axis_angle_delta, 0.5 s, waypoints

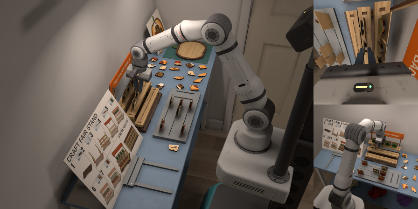R 627 -22 948, 9 0 -100, 99 13 9, 12. Camera 1 1181 2010, 31 -69 -65, -92 -40 -1

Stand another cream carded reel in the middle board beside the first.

position: 0.0 -0.1 -0.6; gripper: 0.0
